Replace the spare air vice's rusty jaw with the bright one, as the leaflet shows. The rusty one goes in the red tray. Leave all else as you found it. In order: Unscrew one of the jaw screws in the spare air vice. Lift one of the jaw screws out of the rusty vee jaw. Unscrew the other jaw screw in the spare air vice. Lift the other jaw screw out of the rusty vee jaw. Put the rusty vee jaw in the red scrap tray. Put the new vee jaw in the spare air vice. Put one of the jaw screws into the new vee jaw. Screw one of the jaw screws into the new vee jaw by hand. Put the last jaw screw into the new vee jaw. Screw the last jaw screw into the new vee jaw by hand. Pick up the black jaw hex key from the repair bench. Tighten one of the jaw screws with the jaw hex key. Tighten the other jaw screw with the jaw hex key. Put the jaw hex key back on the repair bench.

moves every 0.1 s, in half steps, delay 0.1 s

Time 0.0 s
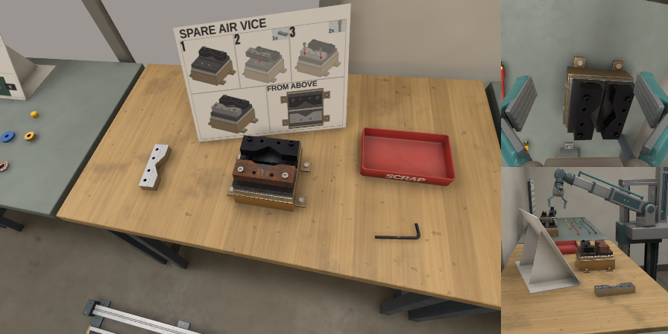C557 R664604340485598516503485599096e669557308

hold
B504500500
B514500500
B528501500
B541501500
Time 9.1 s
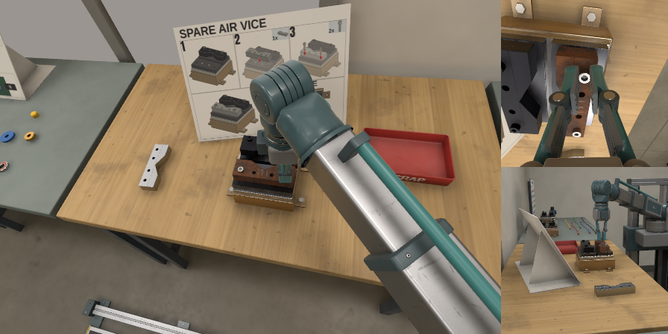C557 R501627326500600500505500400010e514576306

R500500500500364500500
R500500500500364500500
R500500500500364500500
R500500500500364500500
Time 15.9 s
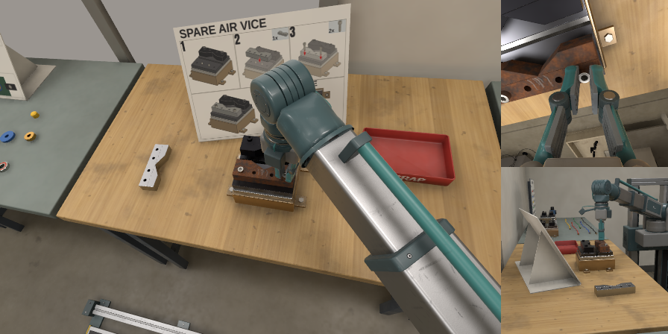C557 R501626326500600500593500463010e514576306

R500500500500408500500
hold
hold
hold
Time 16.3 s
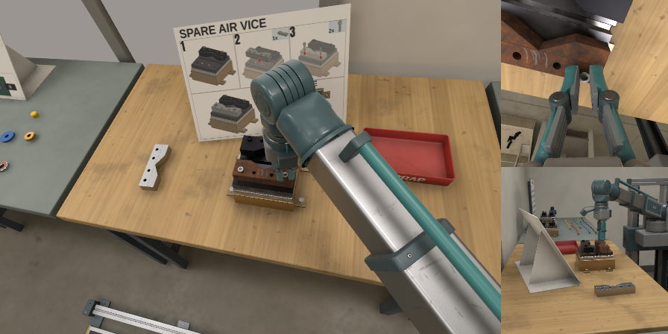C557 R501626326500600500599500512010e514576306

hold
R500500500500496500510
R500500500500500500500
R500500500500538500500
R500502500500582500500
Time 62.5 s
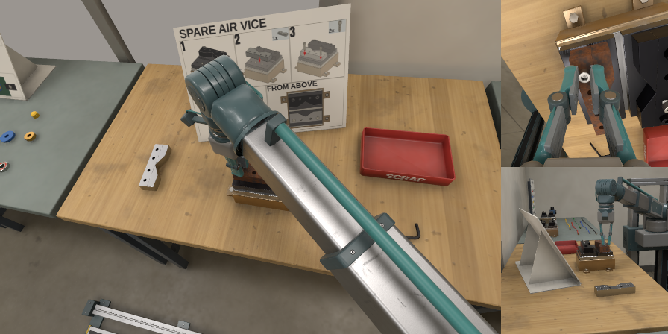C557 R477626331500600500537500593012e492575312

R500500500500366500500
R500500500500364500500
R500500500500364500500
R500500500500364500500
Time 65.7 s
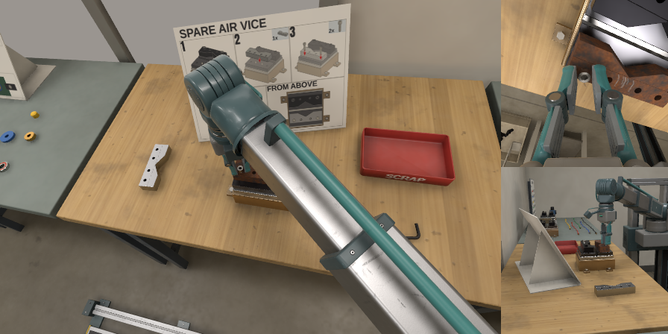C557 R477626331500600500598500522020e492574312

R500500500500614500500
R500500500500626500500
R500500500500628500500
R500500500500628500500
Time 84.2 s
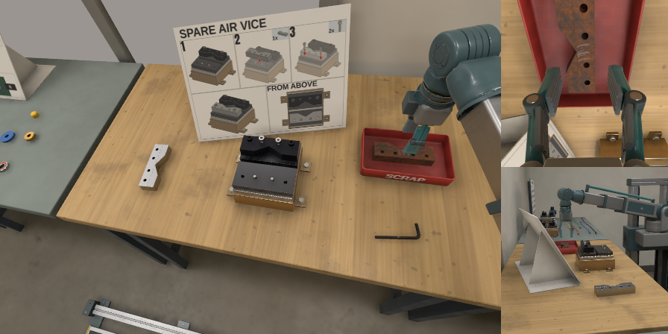C557 R572632350500600501479501402048e575581325

R375430485505534507500
R358460483504538509500
R351484484504540509500
R348494485503542511500
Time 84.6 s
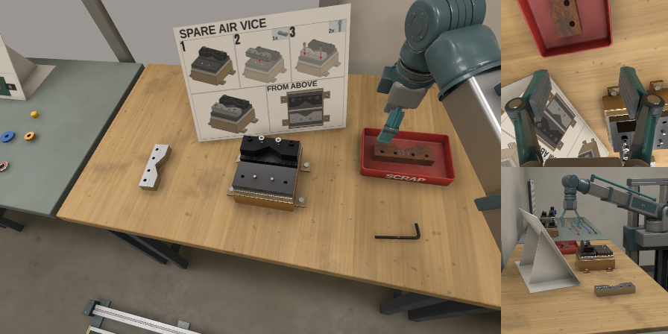C557 R552618348497600504461502408070e560568322

R347498482503542511500
R346500484503542513500
R347500482503540513500
R346500484504540513500
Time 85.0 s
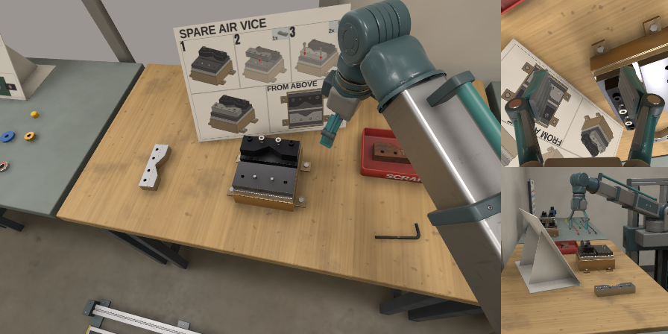C557 R526617345492599508439502421070e539568319

R347500482503540513500
R348500485502540514500
R348500485502540514500
R349500483502540514500
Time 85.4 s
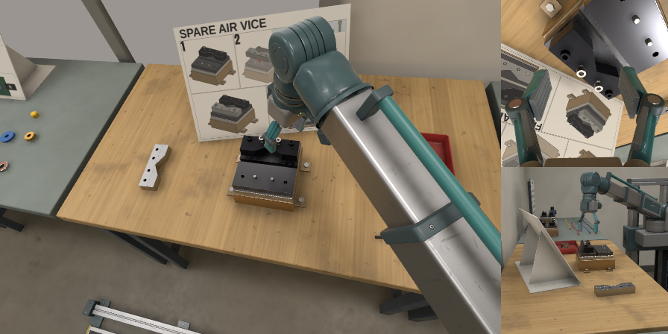C557 R498617343488598512422498438070e518568315

R347500482502542514500
R349500483499540515500
R348500485498540517500
R348500485498540517500
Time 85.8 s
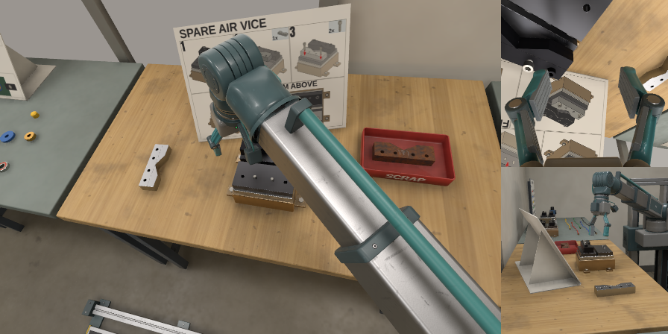C557 R468617340483597517408490462070e490568311

R347500482498540517500
R347500482498540517500
R349502483498538517500
R351512484498538517500
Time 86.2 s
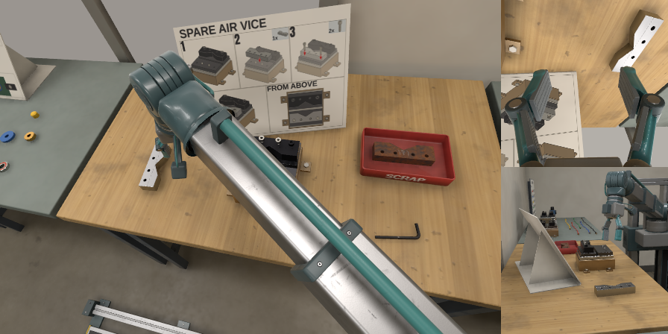C557 R445617338478596520403482483070e474569309

R363530486498534517500
R389560488497528514500
R426578491499518511500
R462578496499510506500
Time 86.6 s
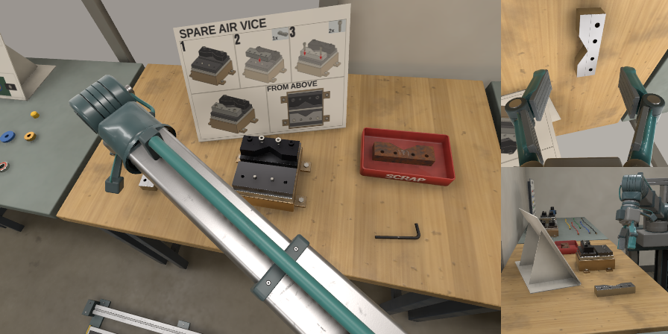C557 R420621336474594524404473504070e453573306

R486558497
R498532499
hold
hold
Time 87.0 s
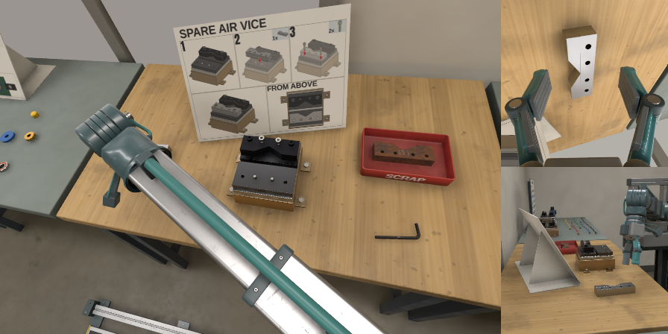C557 R415633335473593525405470508070e449584305

hold
R496506512495500493478
R493516528489500487500
R485528551478502477500
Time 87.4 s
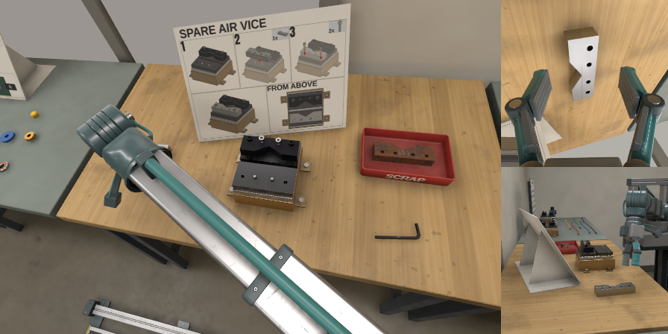C557 R415634336475594524404472509069e449584306

R482538565471502469500
R479544572468502466500
R480550569470502467500
R487554547479502476500
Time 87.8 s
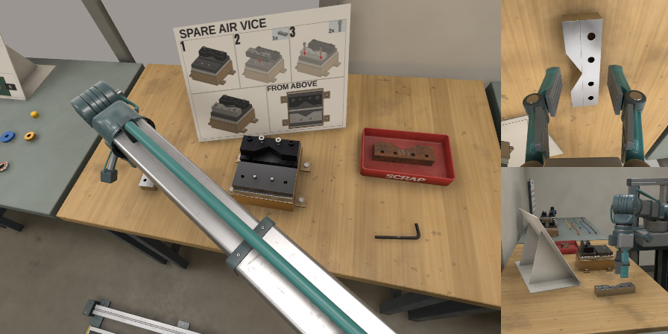C557 R412640347492599507401491513048e437586323

R493554526
R498548508496500495500
R501544503
R500528500
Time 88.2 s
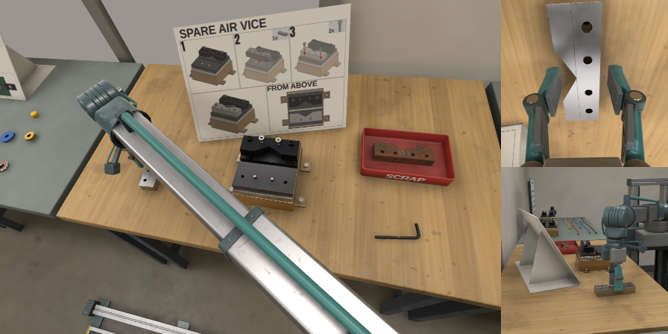C557 R411649352500600500401500514048e429594335

R500514500500500500460
R500502500500500500460
R500500500500500500460
hold
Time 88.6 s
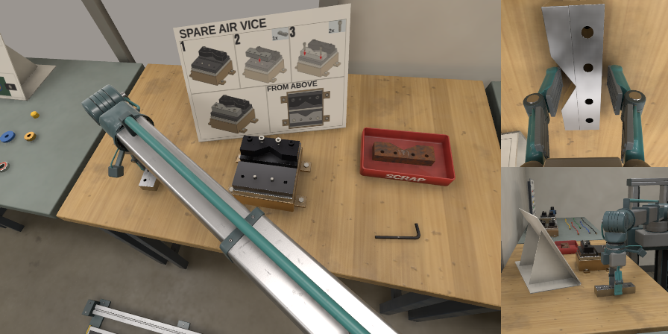C557 R411652352500600500401500514044e429597335

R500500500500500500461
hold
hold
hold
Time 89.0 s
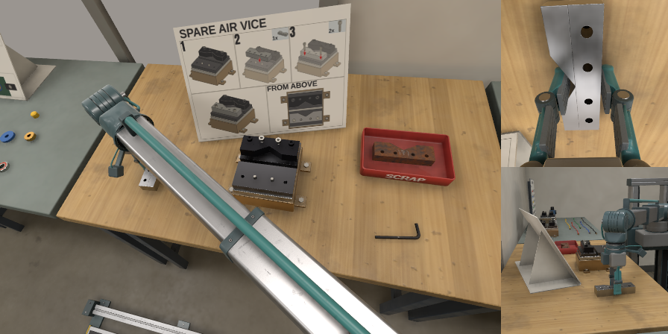C557 R411652352500600500401500513031e429597335

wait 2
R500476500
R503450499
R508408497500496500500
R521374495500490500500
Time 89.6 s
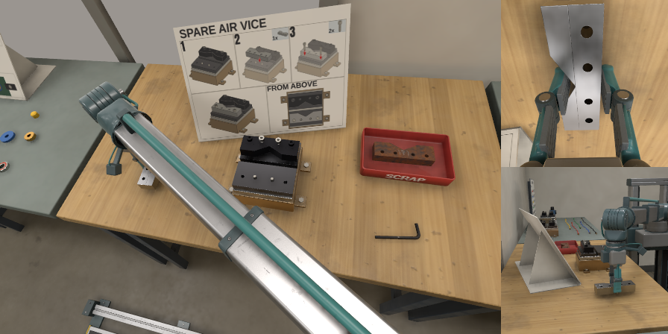C557 R411649352500600499401500513030e429595335

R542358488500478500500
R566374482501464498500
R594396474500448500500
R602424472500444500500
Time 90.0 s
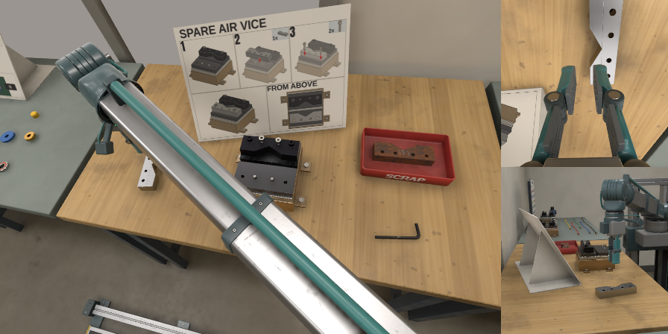C557 R419625350500600500400500498011e435575333

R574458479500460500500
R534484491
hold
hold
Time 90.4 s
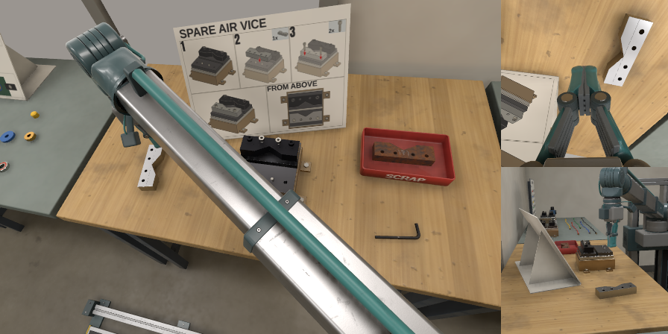C557 R431618346500600500403500476000e448566329

hold
R487514503500504500540
R472530506500510500540
R452552511500516500540
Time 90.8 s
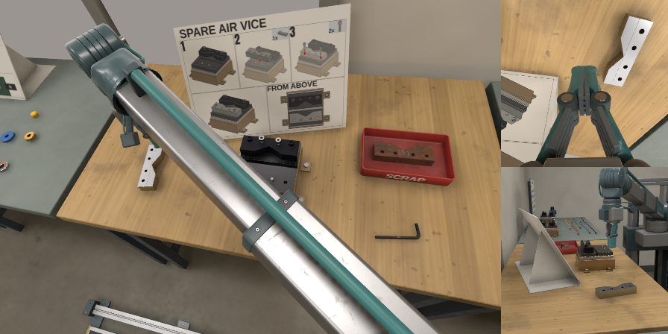C557 R430619347500600500403500478000e447567329

R435568516500522500540
R423584519500526500532
R416594520500528500500
R424592517500526500500
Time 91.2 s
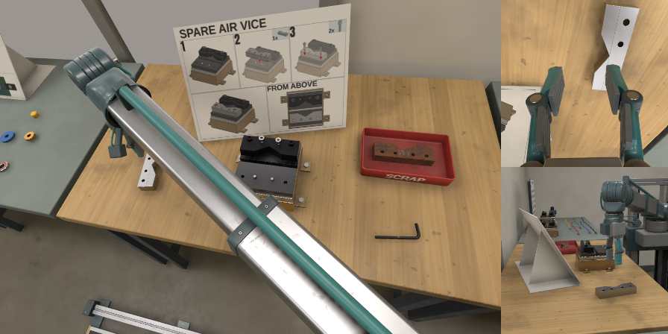C557 R418631350500600500400500491048e438576332

R442584513500520500500
R467570508500512500500
R485560503
R496548500
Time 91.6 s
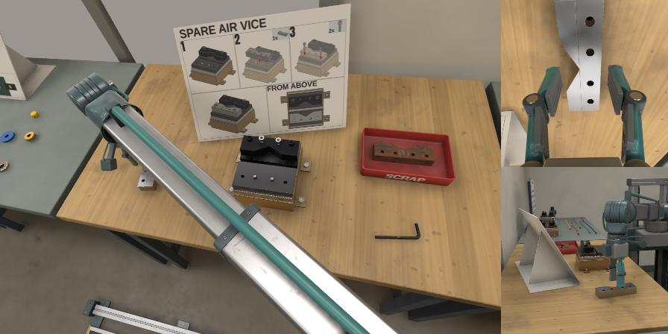C557 R409645352501600500400501502048e427590335

R500542500
R500526500
hold
hold
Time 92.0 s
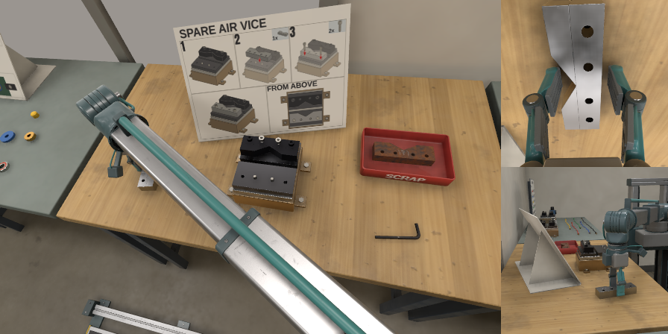C557 R408652352501600500400501502048e427597335

R500500500500500500460
R500500500500500500460
R500500500500500500460
hold
R500500500500500500460
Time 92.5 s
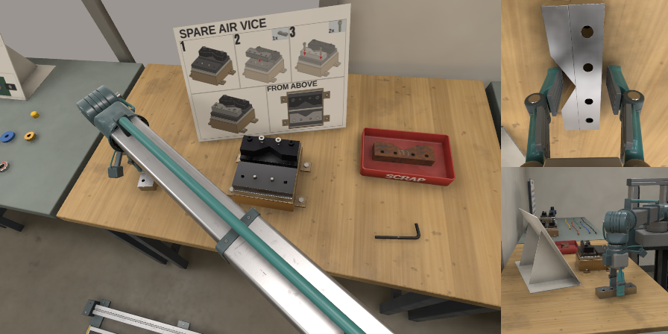C557 R408652352501600500400501502041e427597335

hold
hold
hold
hold
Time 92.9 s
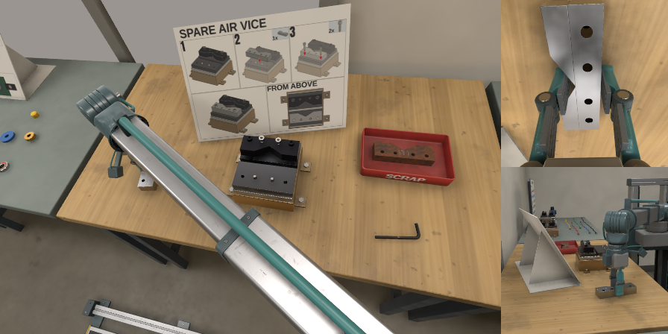C557 R408652352500600500400500502030e427597335

hold
R500476500
R503450499
R508406497500496500500
R522372493502490501500
R544354489502478501500
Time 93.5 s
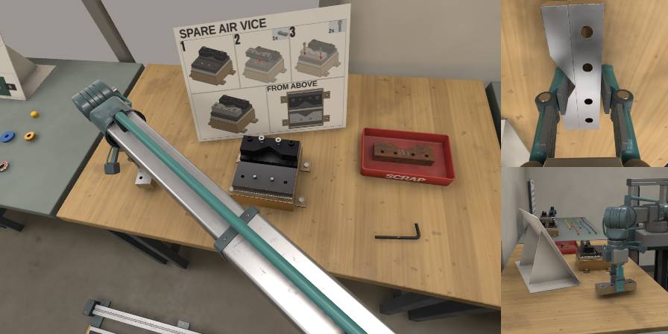C557 R409646352501600500400501502030e427591335

R570358482500468500500
R601380474500452500500
R625410468500442500500
R641442462500432500500
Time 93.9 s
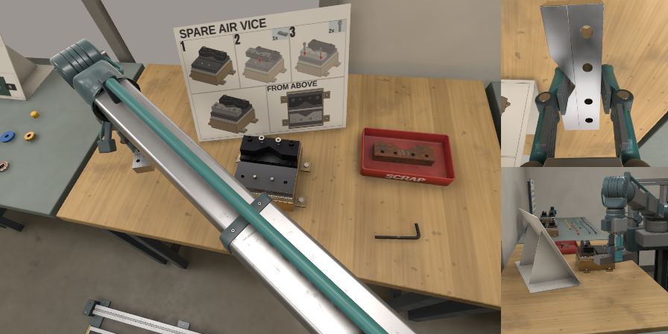C557 R419623349500600500401500484030e437571332

R649464460500428500500
R652482459498426499500
R652490459500424500500
R653494460501424498500
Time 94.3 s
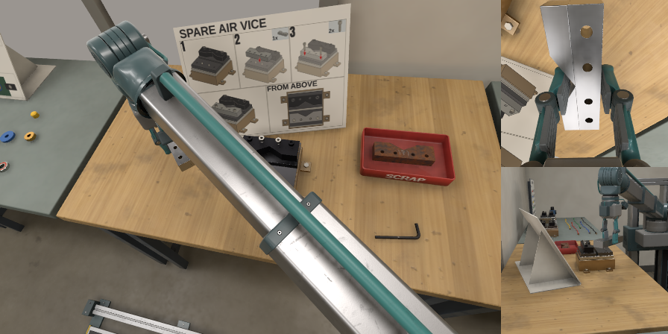C557 R444616342499600500417500444030e461565324

R653494460501424498500
R653496460501426498500
R644502462500430500500
R618524468500442500500
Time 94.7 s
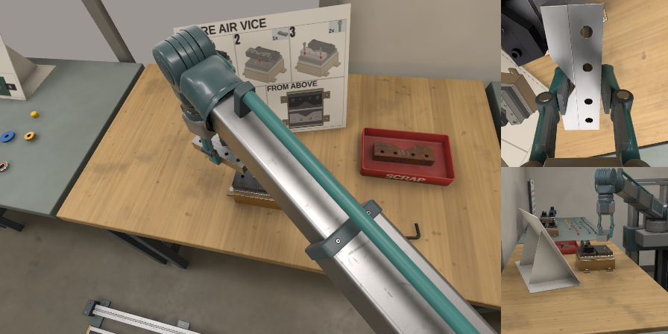C557 R471616335500600500451500413030e487566316

R586546477501458498500
R547556488499476497500
R521550495501488498500
R505530498500496500500
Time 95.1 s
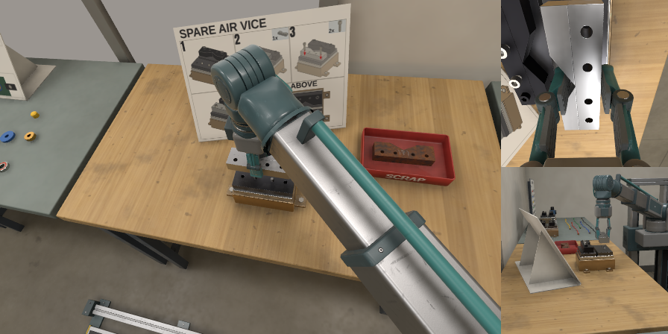C557 R488623330500600500478500402030e503572310

hold
hold
hold
hold
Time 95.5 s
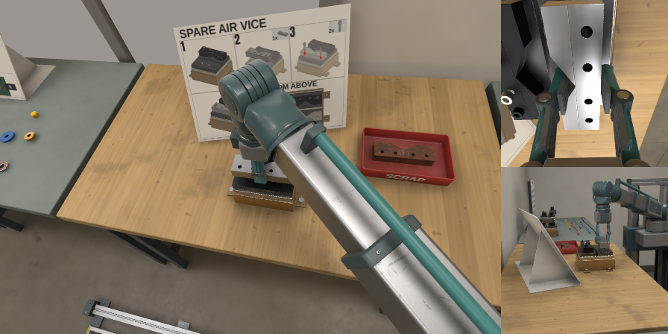C557 R489628329500600500480500402030e503576310

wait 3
R498492499
hold
hold
R501494498
hold
R503496499
R503500499503500499500
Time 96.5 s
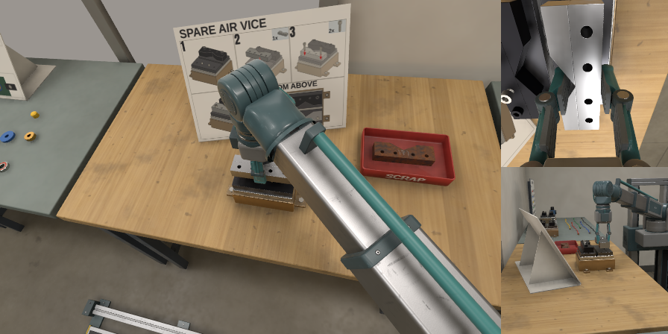C557 R489628329500600500480500402030e503576309

R503504499
R501508498
R501508498
R503508499
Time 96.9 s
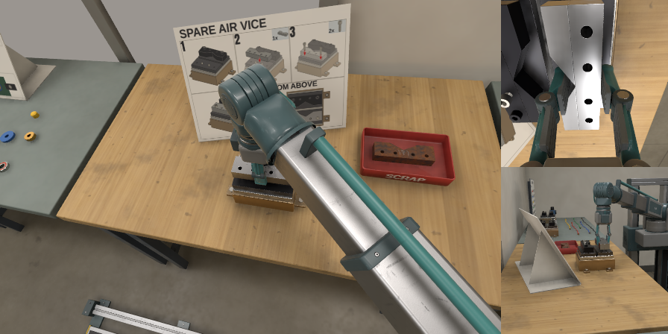C557 R489630329500600501480501402030e503578309

R503508499
R501508498
R500508500
R500506500
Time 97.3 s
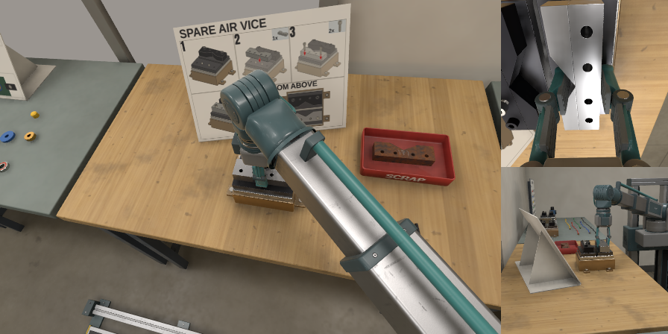C557 R489632329500600501480501402030e503580309

hold
hold
R500494500
hold
hold
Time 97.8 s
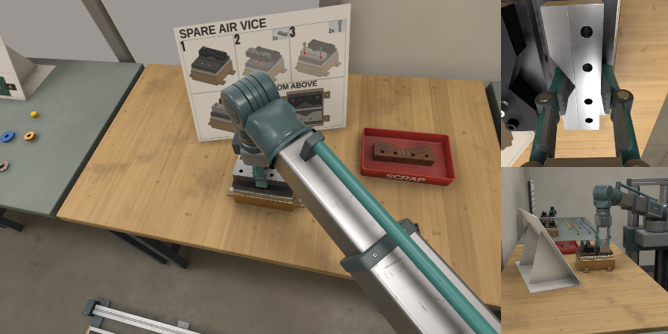C557 R489632329500600501480501402030e503580309

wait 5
R500500500500500500517
hold
hold
hold
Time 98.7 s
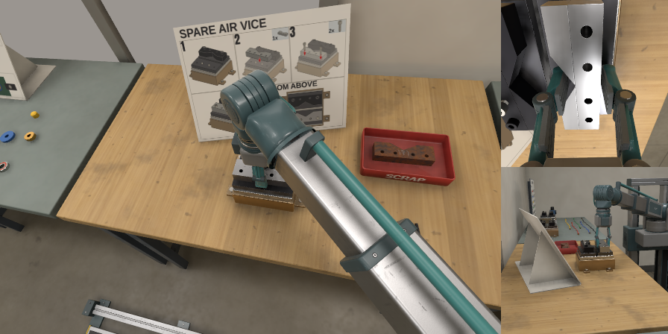C557 R489632329500600501480501402045e503580309

R501500498
R501490498
R500478500500500500473
R500458509
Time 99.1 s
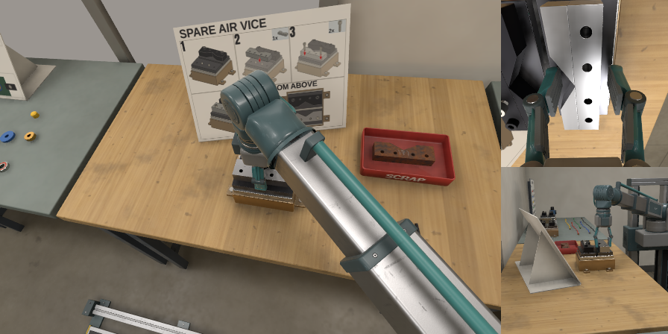C557 R489632329500600501480501402048e503580309

R500442522
R498448553
R495470588
R496492604
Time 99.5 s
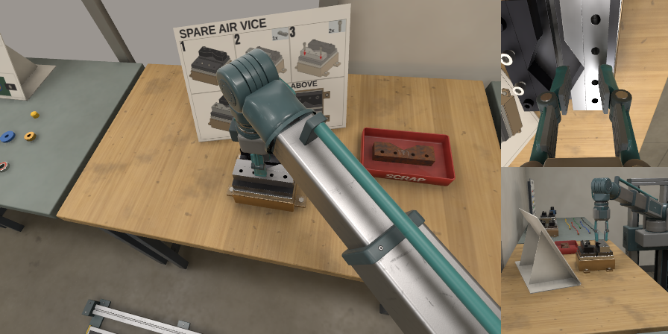C557 R489623333500600501480501402022e503573313

R496504599497500501500
R496512568
R499520538
R500522513
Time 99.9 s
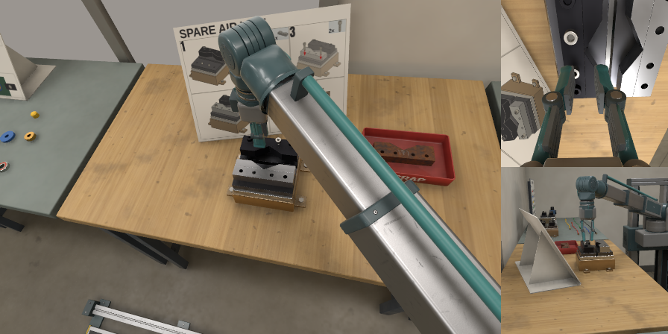C557 R489623349500600500480500402021e502572329

hold
hold
hold
R500500500500500500479
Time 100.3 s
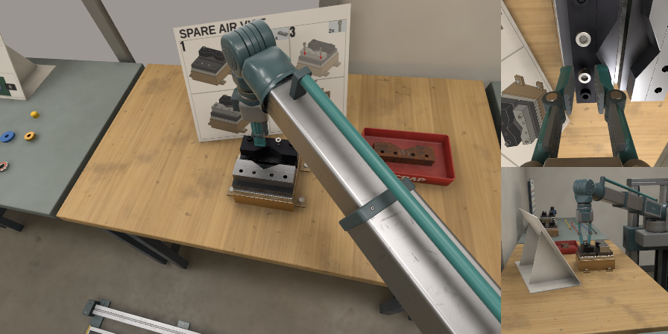C557 R489626351500600500480500402021e502574331

hold
hold
hold
hold
hold
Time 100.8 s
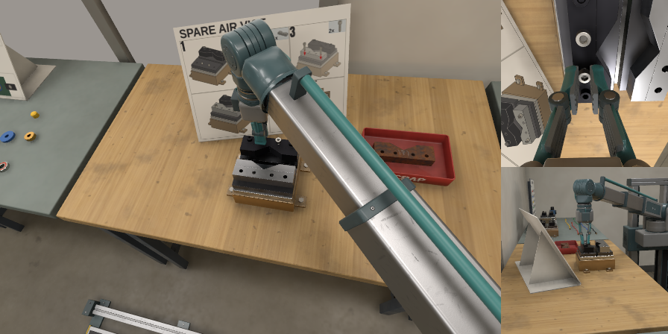C557 R489626351500600500480500402011e502574331

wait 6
R500502500
hold
hold
R500488500
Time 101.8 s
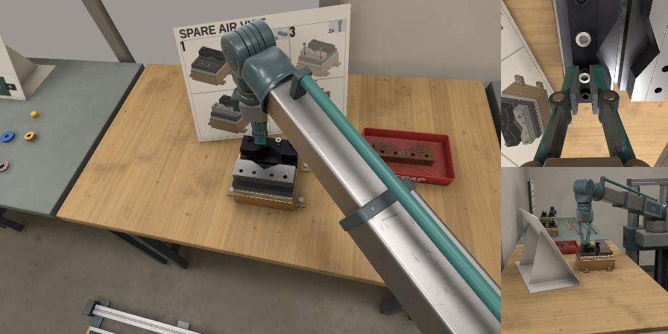C557 R489626351500600500480500402010e502574331

R500476500
R500464500
R500458500
R497450496500490500500
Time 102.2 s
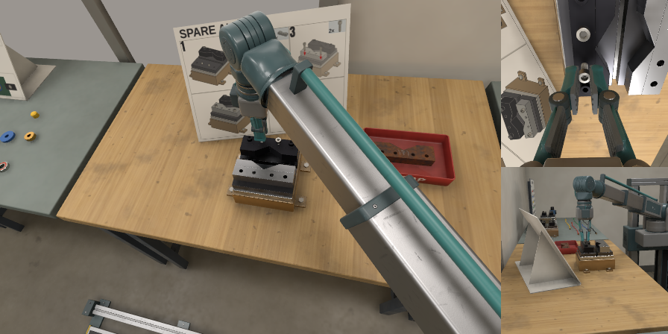C557 R489622351500600500480500402010e502571331

R496444491500474500500
R489454478500442500500
R483470468500412500500
R476486459500392500500
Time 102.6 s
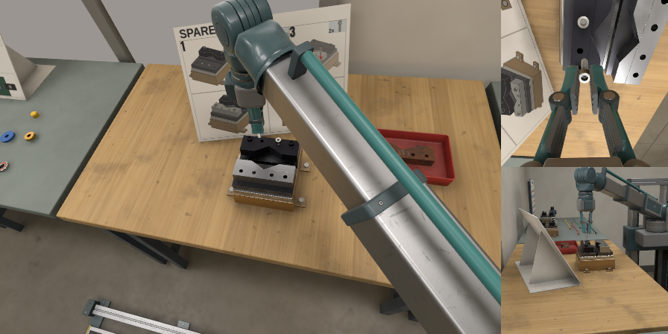C557 R487613349500600500501500400010e501563330

R475496458500382500500
R476500456500378500500
R476500456500378500500
R476500456500378500500
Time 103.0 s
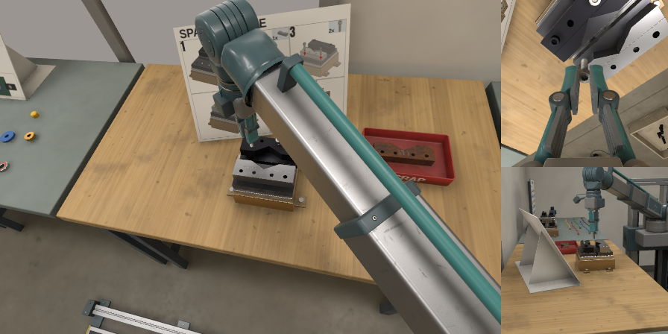C557 R483612342500600500566500425010e497562323

R476500456500378500500
R476508459500384500500
R478516464500398500500
R484528474499424502500
